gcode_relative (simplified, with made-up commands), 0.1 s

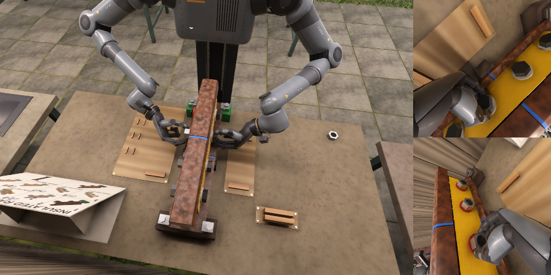R 433 -61 114, 0 100 1, 73 0 -69, 29, tips 15 24 123, 25 68 124, 6 70 124, -13 40 59. L 431 65 114, -1 -100 -1, -16 -1 99, 30, tips 16 -23 124, 26 -71 125, 6 -68 124, -13 -40 60. Base. Camera 840 87 795, -51 -8 -86, -15 99 0

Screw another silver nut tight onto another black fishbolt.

T1 G91 G1 X0.2 Y-0.3 Z-0.8 A0.0 B10.8 C-0.1 S14.3
T1 M100 (thumb) 0.8 0.9 -0.5
T1 M100 (ring) 0.0 1.0 -1.4
T2 G91 G1 X-0.1 Y-0.3 Z0.5 A-0.1 B-8.1 C-0.1 S15.4
T2 M100 (ring) 0.0 -0.5 -1.6
